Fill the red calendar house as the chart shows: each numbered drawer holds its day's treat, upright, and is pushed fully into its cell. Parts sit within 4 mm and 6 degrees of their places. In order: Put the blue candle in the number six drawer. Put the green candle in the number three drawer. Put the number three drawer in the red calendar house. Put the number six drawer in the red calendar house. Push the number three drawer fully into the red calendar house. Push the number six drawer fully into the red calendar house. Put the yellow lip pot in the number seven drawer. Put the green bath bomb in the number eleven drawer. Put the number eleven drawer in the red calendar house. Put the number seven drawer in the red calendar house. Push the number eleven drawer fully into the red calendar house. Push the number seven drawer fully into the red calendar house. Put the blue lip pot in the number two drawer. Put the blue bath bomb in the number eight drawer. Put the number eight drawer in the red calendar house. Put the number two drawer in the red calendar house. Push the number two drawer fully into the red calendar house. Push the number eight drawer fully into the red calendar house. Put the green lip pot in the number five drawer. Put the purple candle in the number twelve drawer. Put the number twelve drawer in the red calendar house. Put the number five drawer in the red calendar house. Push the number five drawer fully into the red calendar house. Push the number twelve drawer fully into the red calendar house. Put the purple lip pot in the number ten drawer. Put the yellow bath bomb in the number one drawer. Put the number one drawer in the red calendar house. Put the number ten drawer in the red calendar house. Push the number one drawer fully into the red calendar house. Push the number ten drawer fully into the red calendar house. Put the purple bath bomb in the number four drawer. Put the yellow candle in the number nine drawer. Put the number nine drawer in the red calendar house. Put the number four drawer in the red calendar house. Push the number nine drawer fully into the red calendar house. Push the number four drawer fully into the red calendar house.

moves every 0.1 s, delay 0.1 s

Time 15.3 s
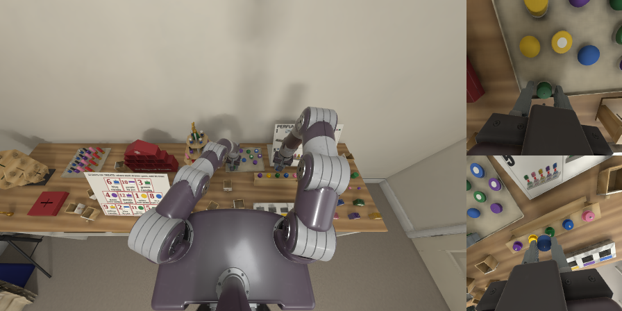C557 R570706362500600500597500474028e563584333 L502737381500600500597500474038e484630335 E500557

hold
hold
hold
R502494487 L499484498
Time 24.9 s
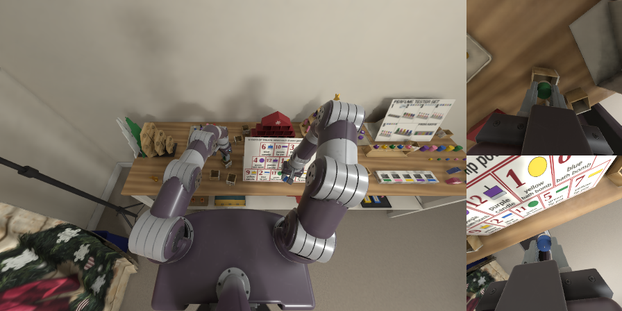C557 R575698342500600500597500474028e569572324 L490720389507599492567489427028e474618340 E500557

R500499499 L499499499
hold
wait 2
L499504497500501500500
L499509495500502500500
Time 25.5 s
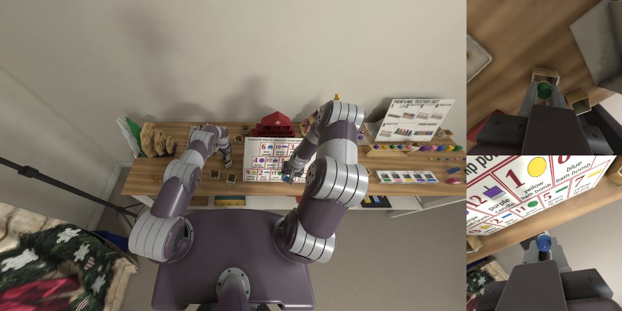C557 R575698342500600500597500474028e569572324 L490720389507599492567490427028e474618341 E500557

L499511495
L499510498
L499507498
L499502499
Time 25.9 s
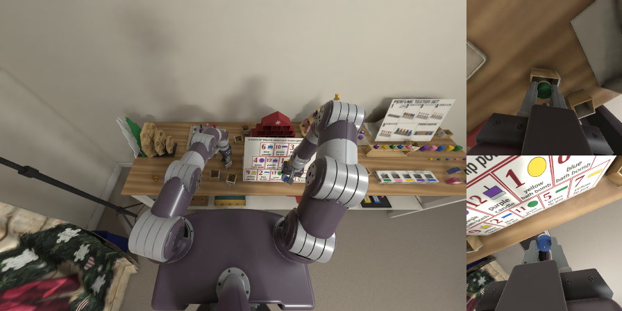C557 R575698342500600500597500474028e569572324 L489724388507599492566489426028e474622340 E500557

L498499500
L497499502
hold
hold
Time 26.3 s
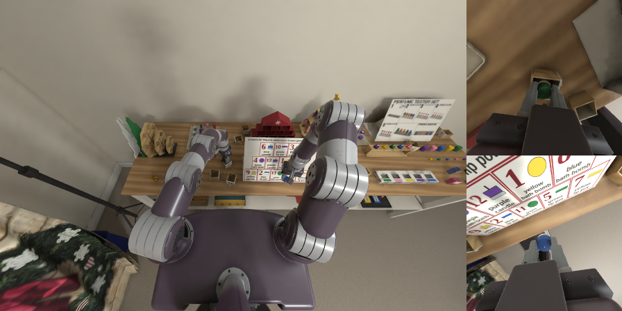C557 R575698342500600500597500474028e569572324 L489725388507599492566489426028e473624340 E500557

L499501499501500500500
L499503499502500501500
L499504499502500502500
L500503499
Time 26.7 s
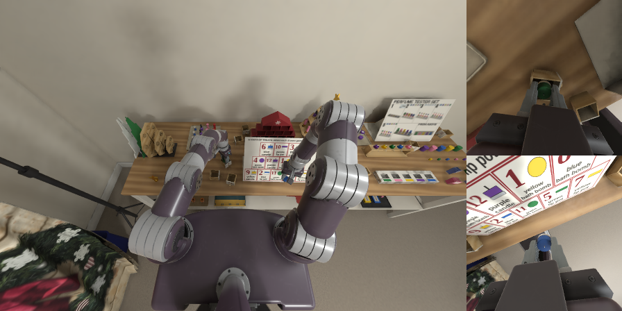C557 R575698342500600500597500474028e569572324 L489726388506600493566491426028e473624340 E500557

L500501498501500501500
L499500498
hold
hold
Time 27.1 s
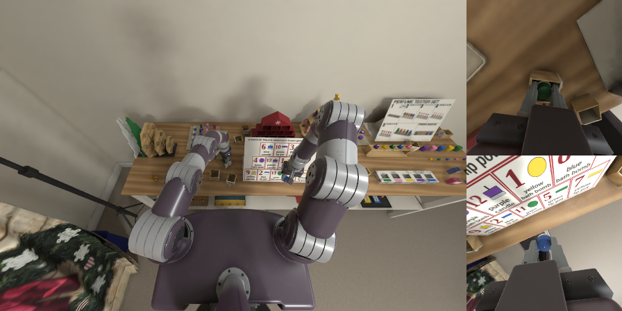C557 R575698342500600500597500474028e569572324 L489727388504600495566493425028e474624340 E500557

L501501498503500502500
L501503497506499504500
L501502497
L500499498502500501514
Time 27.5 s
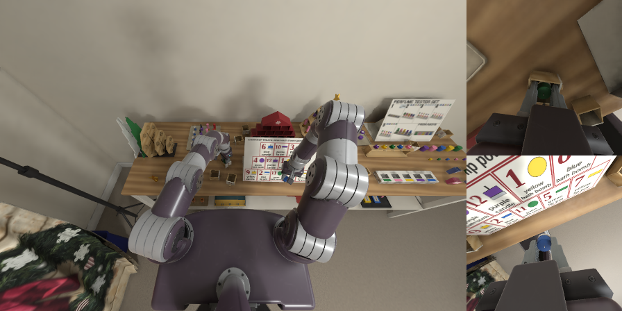C557 R575698342500600500597500474028e569572324 L489728388502600499567498426028e476623339 E500557

L499499499500500501512
L499500499
L499500499500500500500
hold
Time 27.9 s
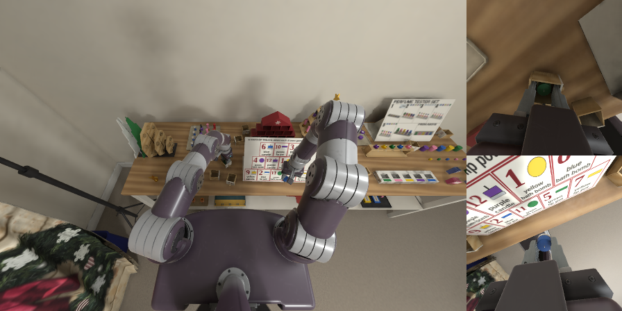C557 R575698342500600500597500474028e569572324 L489728388500600500567500426034e476623339 E500557

L499499499
L499498499500501500500
L499494499500507500500
L500490499500513500500
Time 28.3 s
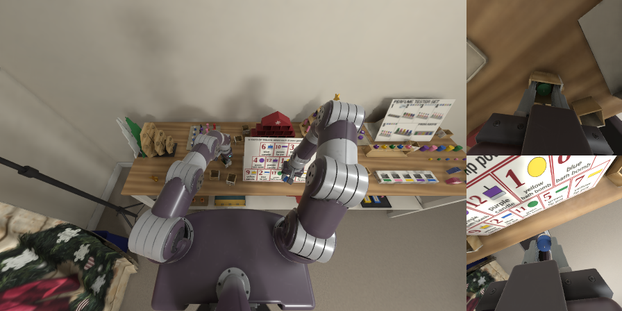C557 R575698342500600500597500474028e569572324 L489728388500600500566500425034e476622339 E500557

L500492499501521500500
L500496499501526500500
L500499500500528500500
L500499500500529500500
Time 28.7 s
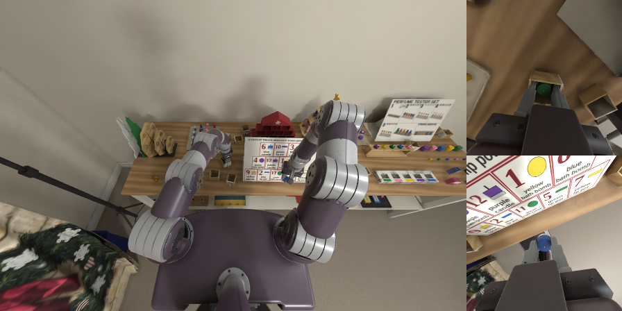C557 R575698342500600500597500474028e569572324 L489726388500600500539500408034e477619339 E500557

L499500500500528500500
L499501499500525500500
L499504499500515499500
L500507499500506499500
